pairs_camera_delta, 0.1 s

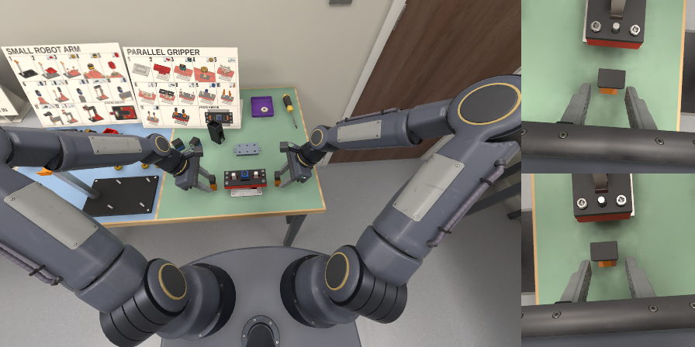R 75 17 734, -47 50 73, -9 -85 52, 42. L -180 33 724, 47 44 77, 7 85 -53, 42. Base. Head -4 58. Camera 670, 0 -53 -85

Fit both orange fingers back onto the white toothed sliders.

R: position x=-9 y=+10 z=+12 rotation rx=-0.1 ry=+0.0 rz=+0.0 | L: position x=+9 y=+8 z=+13 rotation rx=+0.1 ry=-0.1 rz=-0.1
